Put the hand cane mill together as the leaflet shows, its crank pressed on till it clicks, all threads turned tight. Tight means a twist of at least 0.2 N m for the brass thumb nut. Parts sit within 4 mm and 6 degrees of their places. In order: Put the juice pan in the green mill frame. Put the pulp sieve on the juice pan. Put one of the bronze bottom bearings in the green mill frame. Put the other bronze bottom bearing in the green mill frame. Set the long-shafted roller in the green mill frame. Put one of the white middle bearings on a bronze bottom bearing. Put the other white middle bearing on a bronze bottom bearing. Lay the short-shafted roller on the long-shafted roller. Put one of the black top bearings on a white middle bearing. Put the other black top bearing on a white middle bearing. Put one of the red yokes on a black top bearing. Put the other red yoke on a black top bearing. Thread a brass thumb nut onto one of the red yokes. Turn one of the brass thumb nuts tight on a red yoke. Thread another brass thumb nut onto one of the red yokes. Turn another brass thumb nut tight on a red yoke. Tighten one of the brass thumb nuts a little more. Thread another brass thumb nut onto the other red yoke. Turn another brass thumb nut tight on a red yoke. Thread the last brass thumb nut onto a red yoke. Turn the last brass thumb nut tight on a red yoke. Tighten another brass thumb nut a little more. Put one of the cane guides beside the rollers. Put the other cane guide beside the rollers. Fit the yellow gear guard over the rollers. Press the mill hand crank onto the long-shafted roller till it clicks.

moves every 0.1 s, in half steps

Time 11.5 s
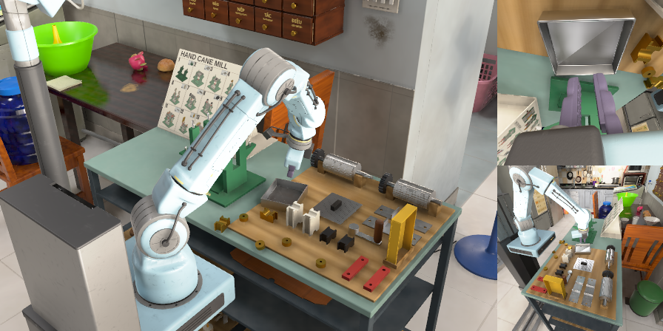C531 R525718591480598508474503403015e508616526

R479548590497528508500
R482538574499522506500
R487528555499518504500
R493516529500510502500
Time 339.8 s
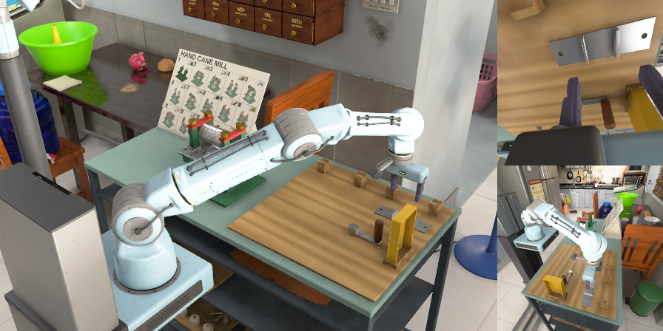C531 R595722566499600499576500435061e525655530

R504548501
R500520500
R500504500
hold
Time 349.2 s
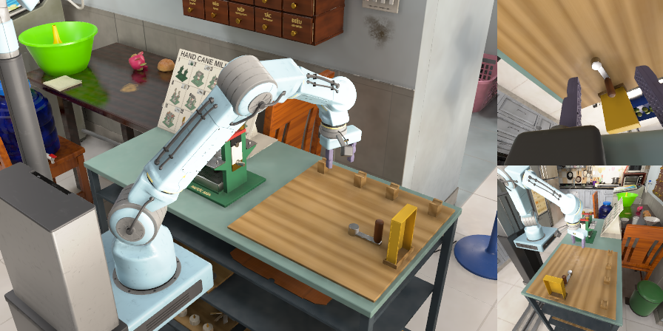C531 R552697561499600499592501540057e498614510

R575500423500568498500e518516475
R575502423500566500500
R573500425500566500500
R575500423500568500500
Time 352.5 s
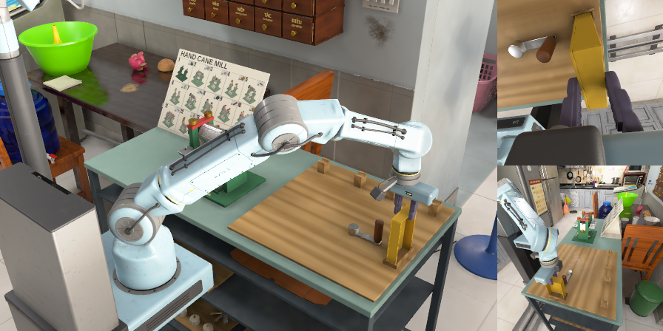C531 R587708525498600499576501435026e514632501

hold
hold
hold
Re498496512
Re494490523
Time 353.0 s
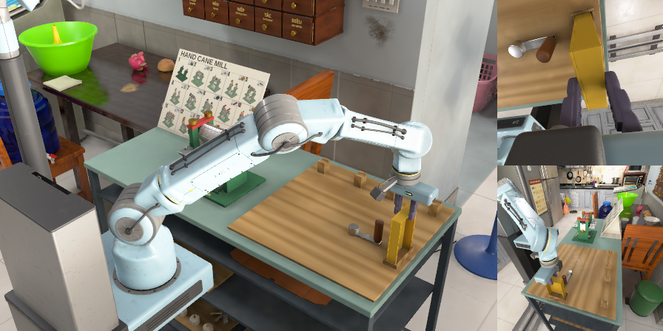C531 R587708525498600499576501435026e514632502

Re495490530
R500502500e495490534
Re495492534
Re495494532
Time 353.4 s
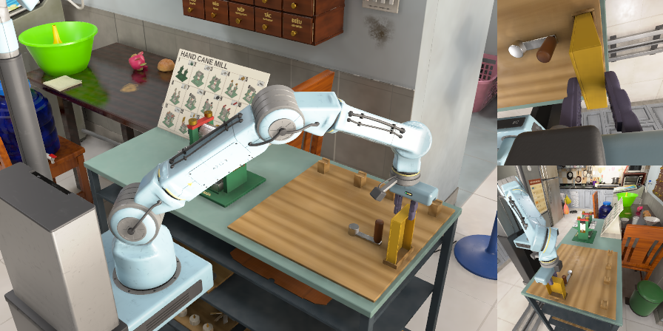C531 R587708525498600499576501435026e513630509

Re495496532
Re495496532
Re496498534
Re496500534
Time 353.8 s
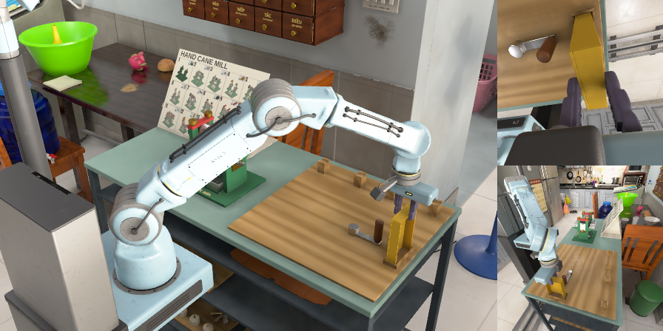C531 R587708525498600500576501435026e512629516

Re496500534
Re497502532
Re496504534
R500492500
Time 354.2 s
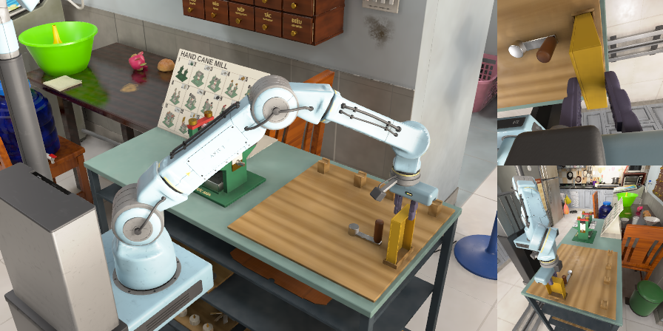C531 R587708525498600500576501435026e511629523

R500470500500498500500
R492456487500490500500e482478497
R475460468498478500500
R458466459498466500500
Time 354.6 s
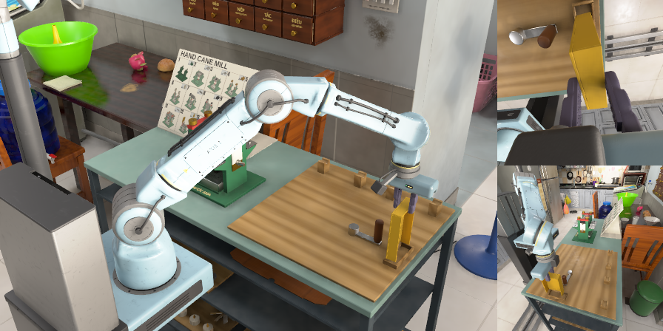C531 R586702523498600499580501439026e508625522

R442466458500460500500
R428464468500458500500
R422466479498460500500
R419470489498460500500
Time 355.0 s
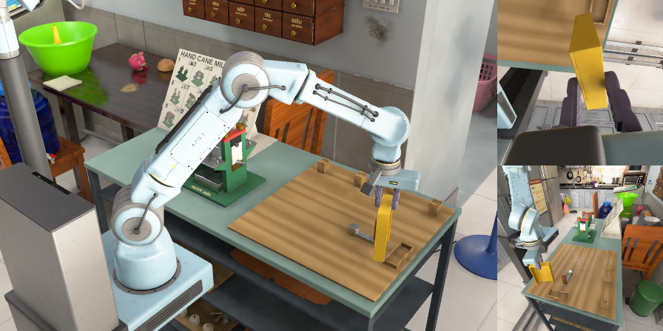C531 R570694515499600498595500469026e495612517

R416472494498460500500
R417474501500458502500
R418476507500456502500
R421478511498458500500
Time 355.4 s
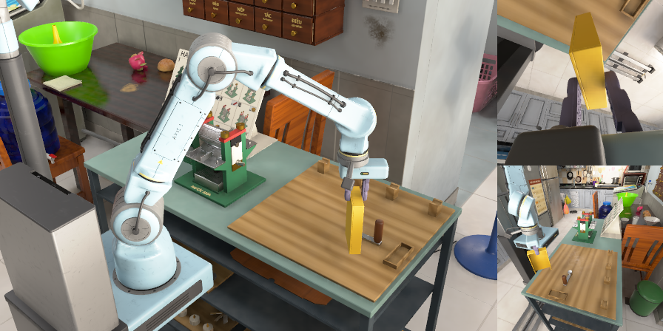C531 R552688514499600497600501501026e479602514

R417478515498460500500
R414478516498460502500
R416480519500460502500
R420482521500460502500
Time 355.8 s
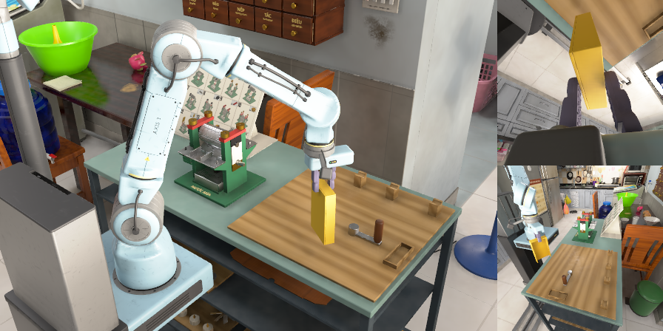C531 R534684518500600496595501531026e461595513

R421482524498458502500
R423482526498458502500
R422484528498458502500
R420484529498458502500
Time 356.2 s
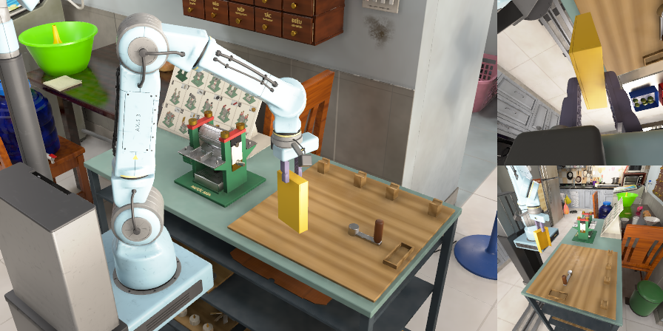C531 R516680523501600495580502560026e445591512

R422484532500458502500
R422484534500460502500
R421484536498462502500
R421486538498460502500
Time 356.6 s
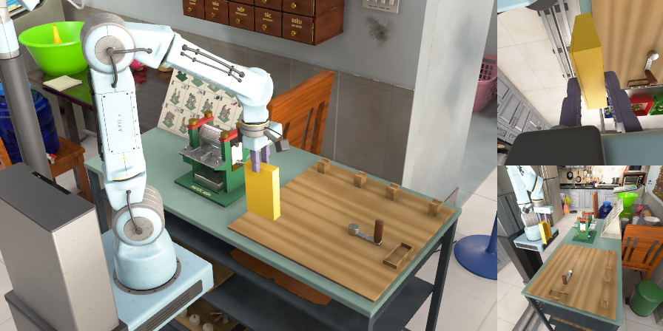C531 R499677531501600494558504581026e429590510

R423488540499458504500
R424488540499458504500
R428488543498458502500
R428490545498460502500
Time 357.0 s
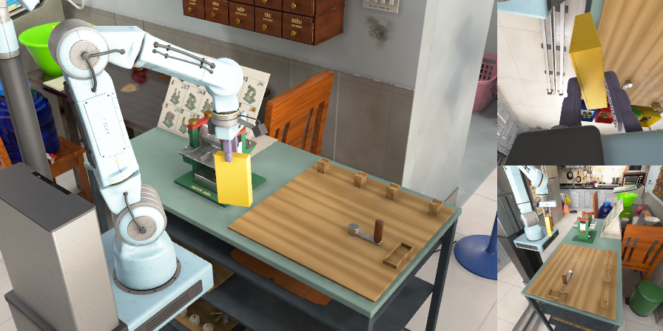C531 R483675539502600493530506595026e416592506

R423490548497460504500e460508481
R427490549497460504500e473508479
R429490551497458504500e488506476
R433492550499460504500e497502479
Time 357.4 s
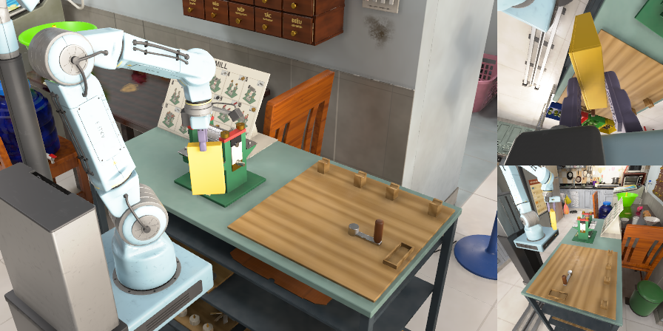C531 R467673550502600492498508600026e410594501

R435492552499460504500e504498488
R436494556497458504500e513498496
R438494559497458504500e521496506
R439496561497458504500
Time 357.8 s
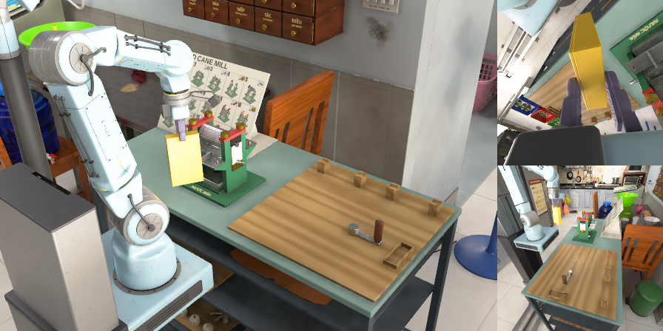C531 R453672561503600491467510594026e412593500

R441496565499460504500
R442498570499460506500
R446500572497458506500
R451502575497460504500
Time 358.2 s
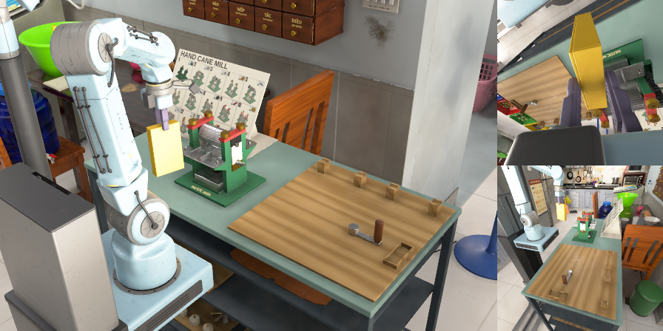C531 R440671576503599490439510579026e421591507

R455502580497464504500
R459504589499474504500
R466508598500488502500
R477512604e580520608
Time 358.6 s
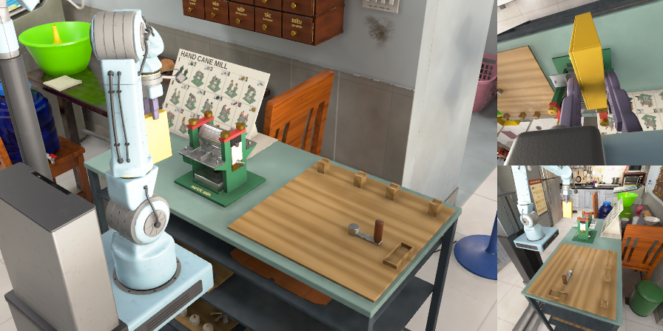C531 R432672594504599489425510566026e435592524

R490516608
R509520609
R521522607
R536524601
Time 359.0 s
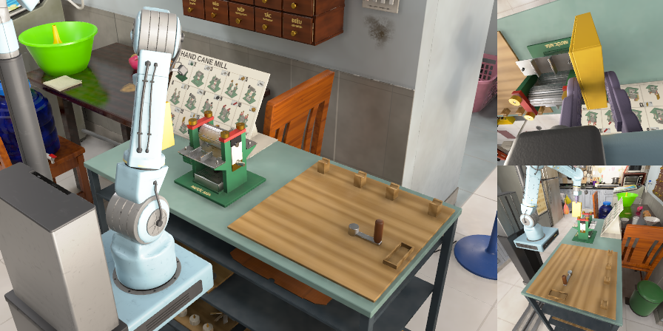C531 R432676617504599488425511565026e449600548

R550528593
R559528587
R562526577
R559520550
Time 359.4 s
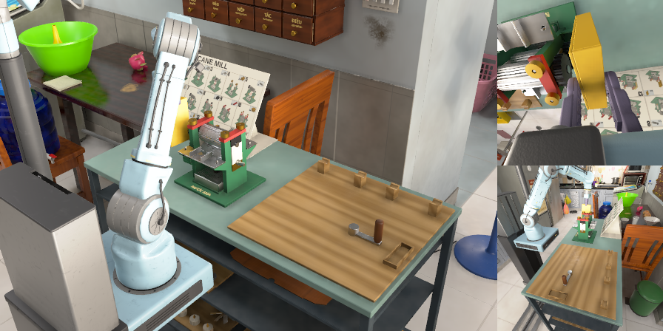C531 R443682636504599488425510565026e457610565

R550514514
R541508486
R537504474502500500500
R528504478
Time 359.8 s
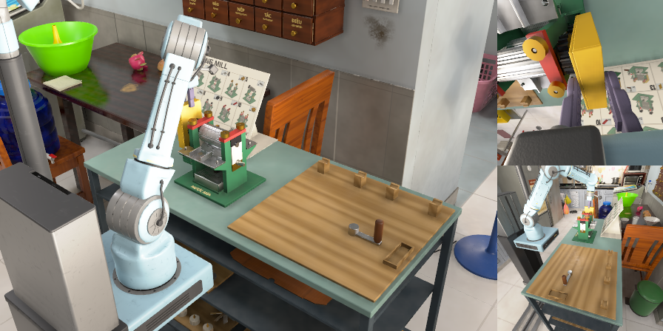C531 R453685636503599490425509565026e461610563

hold
R505500497
hold
hold
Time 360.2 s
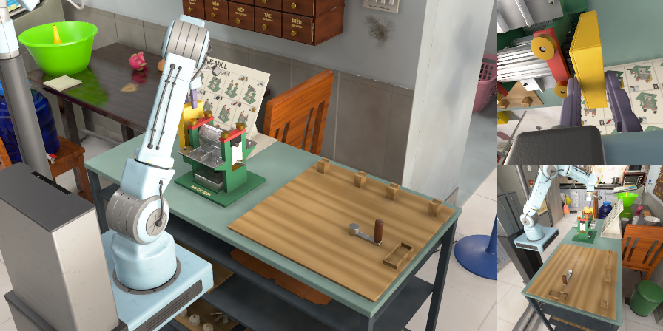C531 R454685634503599490425508565026e462610562

R488498510
R474496522498504498500
R459498528504516499500
R458500523512534502500
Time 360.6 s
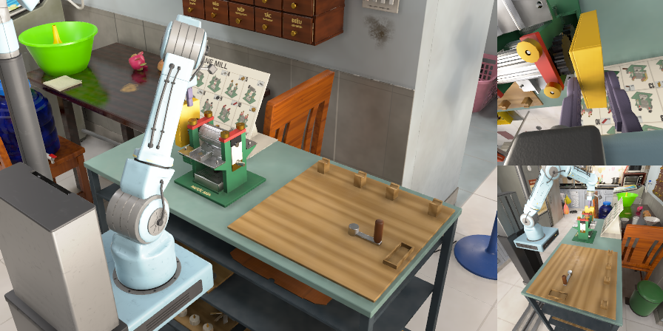C531 R449685638503599490429509570025e459611565

R465502515514554502500
R472502510512568502500
R477500506508576499500
R483498503504576499500
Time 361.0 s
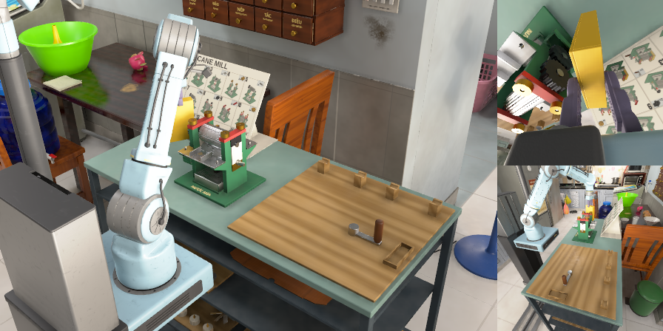C531 R443685641501600498469502595025e455609565

R488498502502578500500
R488498502500578500500
R487498504500578500500
R489500506500576500500
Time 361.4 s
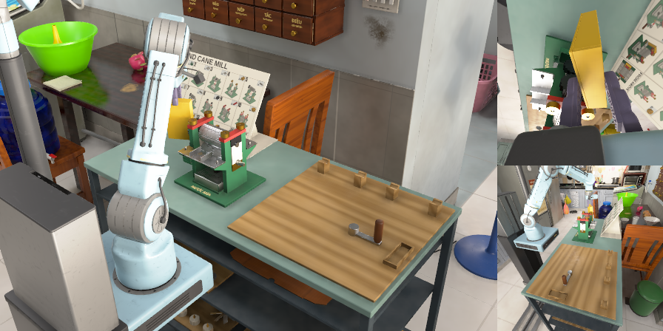C531 R440685642501600499527501596025e450608565

R491500505500578500500
R493500505500578498500
R493498507500576498500
R495498507500576500500
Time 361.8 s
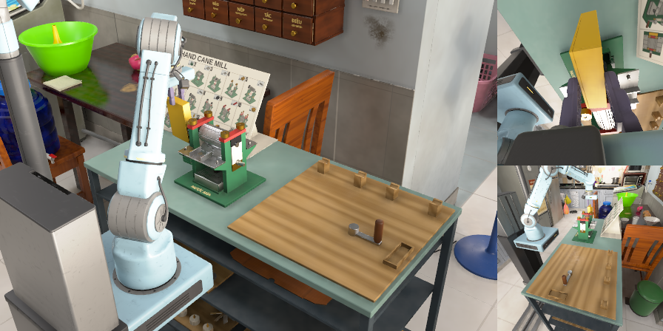C531 R438685643501600499571500571025e445608566

R497500506500578500500
R499500504500578500500
R501500504500578500500
R503500505500576500500
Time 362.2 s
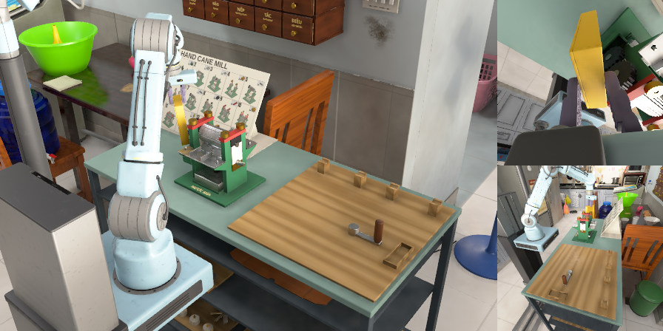C531 R438685644501600498599500512025e441608567

R505500505498576498500
R510502504496578497500
R516504499493576495500
R521504493491568494500
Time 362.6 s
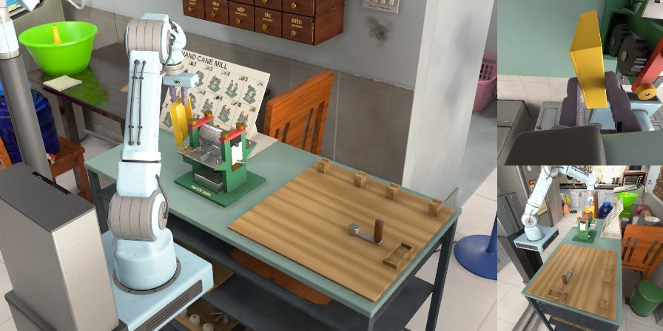C531 R440686644502600495589496455025e438609569

R527504486492548497500
R534504479494526499500
R537504474496512499500
R531502473
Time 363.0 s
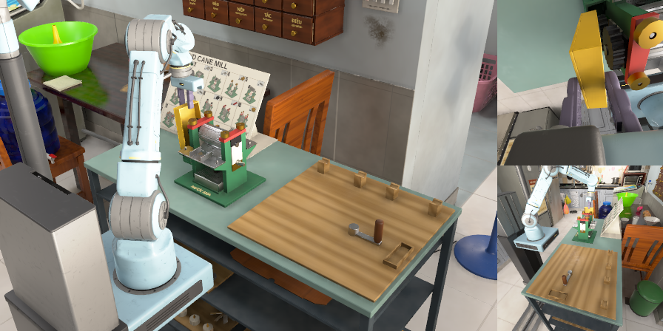C531 R447687640502600490576492435025e439609568

R517502483
R507500493
hold
R500498500
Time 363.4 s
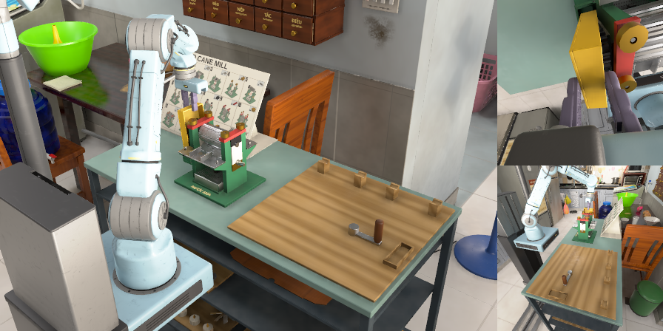C531 R449687638502600490576492435025e440608567

R500500500
R504506499501502504500
R509510497505502507500
R509512497
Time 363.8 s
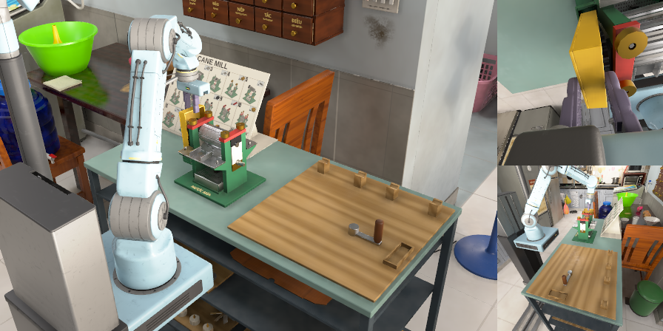C531 R451688638499600492575496434025e441608566

R502514498
R497510506
R498502512
R499500506504500501500
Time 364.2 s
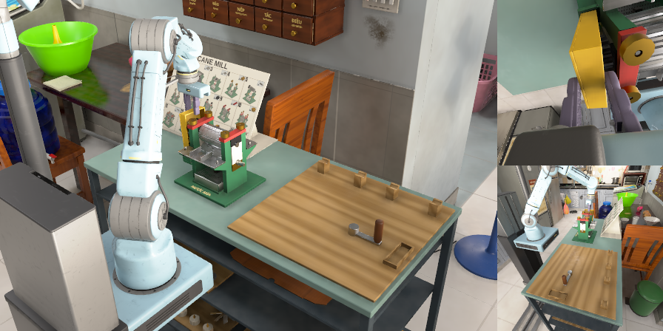C531 R450690639499600492575496434026e442609567

R501502496508500503500
R504504488511500506500
R505506485513500506500
R505504485511502506500
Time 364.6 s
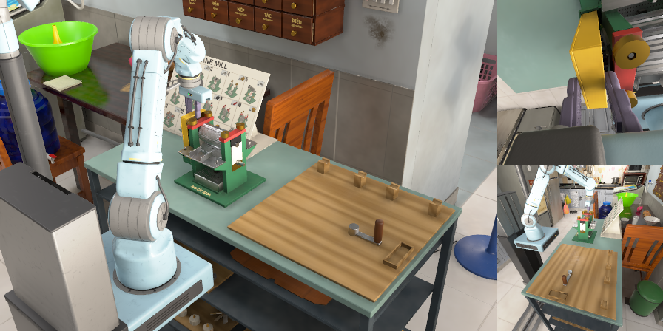C531 R451692636495600501575504434025e443606563

R504500487508502503500
hold
hold
hold
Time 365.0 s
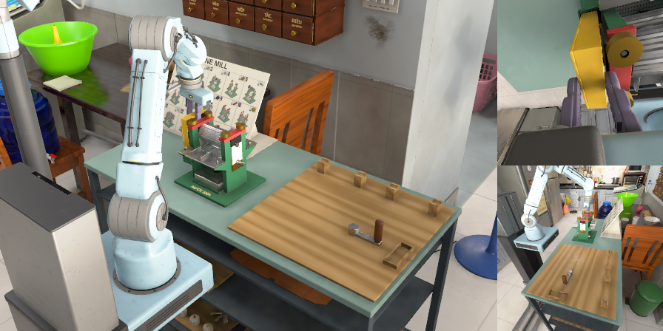C531 R452692635494600503575507434025e443605561

R500500498500500500510
R500500498500500500506
hold
hold
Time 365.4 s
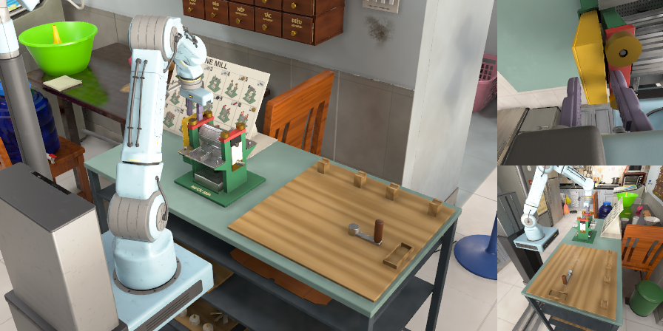C531 R452691635494600504575507434032e443605560

R500488500
R500466500498498500500
R516456486497490495500
R549462461493480491500
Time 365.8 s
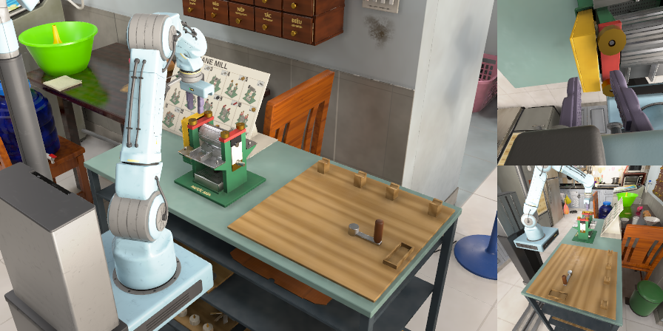C531 R454685633496600502578504438032e443603558

R577476440488470486500
R584488431486466486500
R582500432484466485500
R587508429484468485500
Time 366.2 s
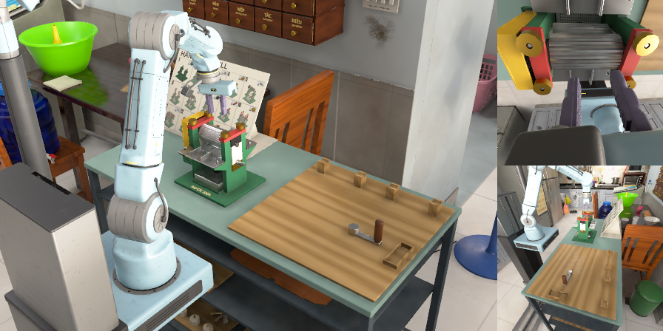C531 R472683618508599492591490459032e446600551

R587514429484468487500
R584518431482468487500
R582524432482466487500
R582526434480466489500
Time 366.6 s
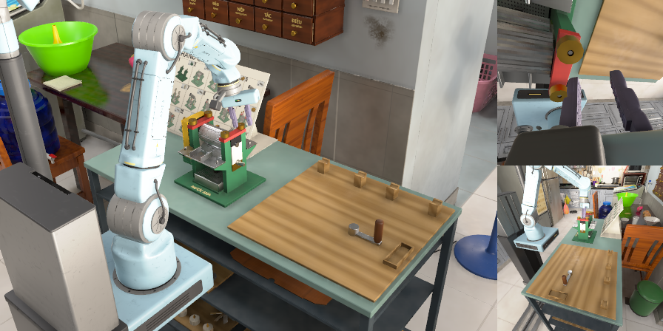C531 R491687602520596482596478485032e449599547

R582530432479468491500
R579534436479470491500
R579536436479470491500
R579538436477470492500
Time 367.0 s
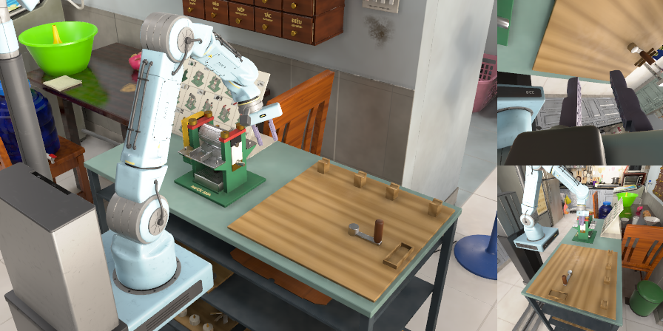C531 R506693590529592474596472509032e454600547

R579540436475470492500
R575542437475470492500
R575546437475470494500
R575548439474472496500
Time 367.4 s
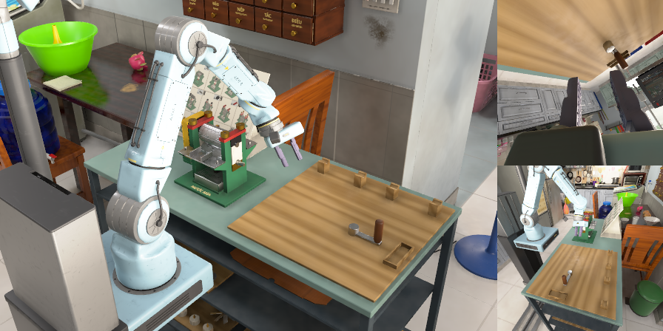C531 R523703576540585465589473536032e461603550

R575550439472474495500
R574552441472474495500
R572554443470472497500
R570556443470474497500
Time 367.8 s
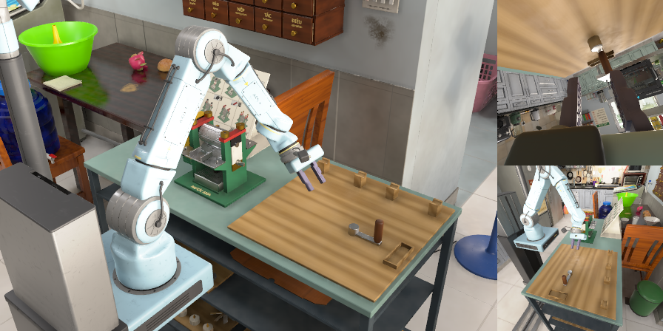C531 R541715561550574456578483560032e471611557

R568558444470476497500
R568560444468476497500
R560554453472478497500
R547546463478484498500
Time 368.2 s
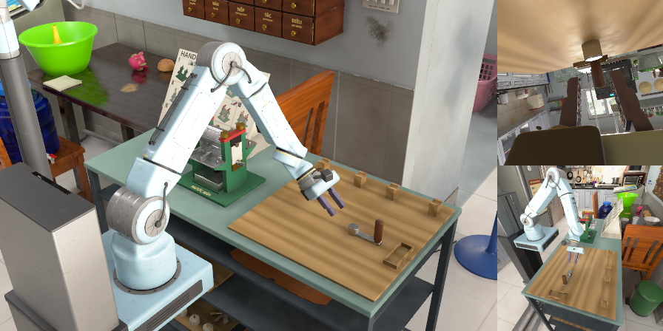C531 R554727550559563450566498575032e481623567

R530530477486490500500
R513512492494496499500
hold
hold
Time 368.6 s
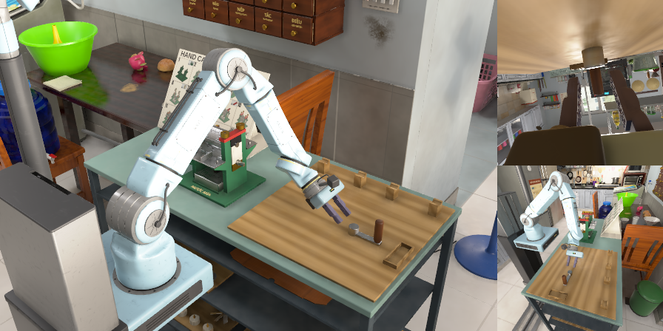C531 R557730548560561449564501577032e484628570

R513516494500502500505
R525528486e531526499
R527530482
R523524483
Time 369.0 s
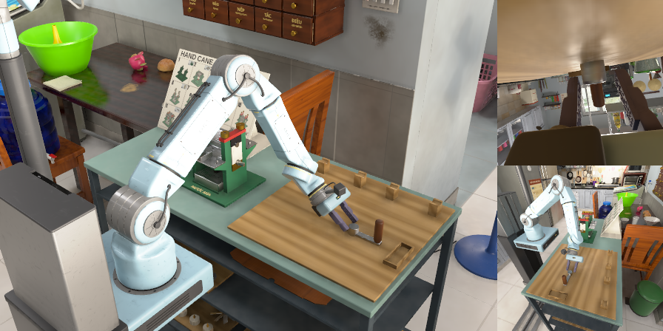C531 R561735545560561448565501576037e489633570

R518518489
R515512492
R509504497
hold
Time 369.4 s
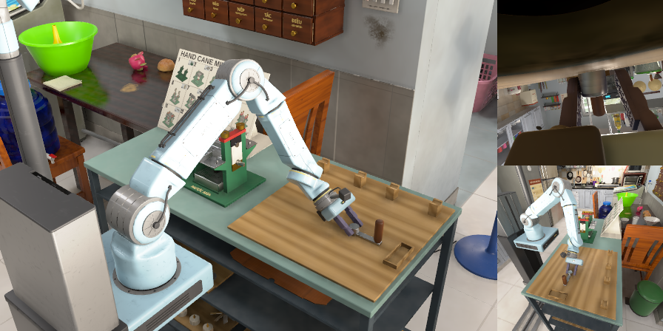C531 R564737543560561448565501576037e492635570

hold
hold
R500500500500500500463
hold
hold
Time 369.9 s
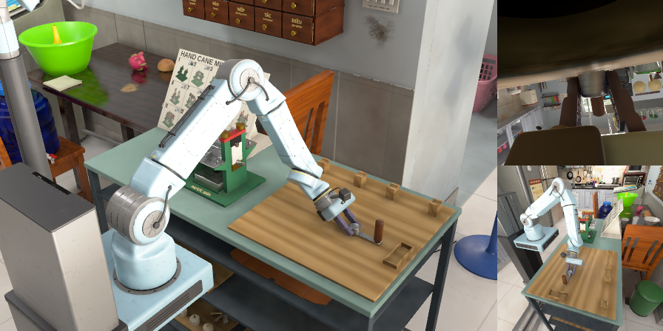C531 R564737543560561448565501576027e492636570

hold
hold
hold
R493490503504502503500
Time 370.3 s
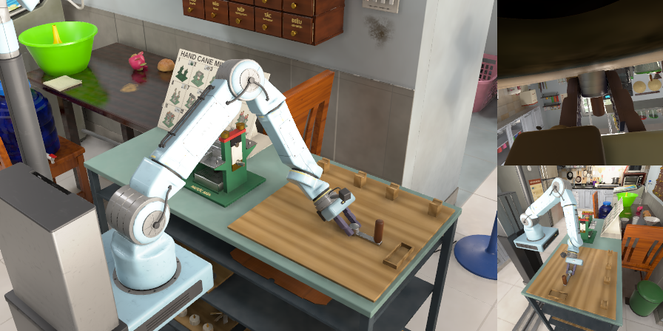C531 R564737543560561448565501576027e492636570

R484474512509500510500
R464460524517500519500
R439458541527502533500
R420460556536502542500
